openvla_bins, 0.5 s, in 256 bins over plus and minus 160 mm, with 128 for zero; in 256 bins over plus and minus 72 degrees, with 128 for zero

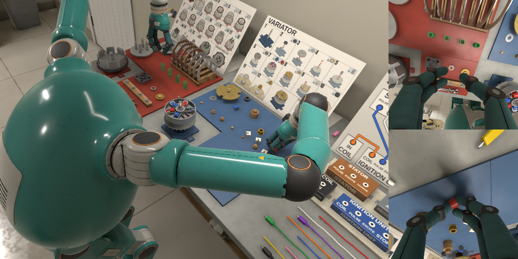R 274 59 1031, -23 53 81, -91 17 -37, 4, tips 0 -12 146, 12 13 148, -12 5 145. L -127 -303 1161, -4 70 71, 74 50 -45, 20, tips 0 20 146, 12 -18 146, -12 -18 146. Base. Camera 1644, 4 -70 -71

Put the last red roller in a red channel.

102 93 102 129 93 93 0 128 128 128 128 127 128 128 128 128 128 128 128 128 128 128 42 128 128 128 128 128 128 128 128 128 128 128 128
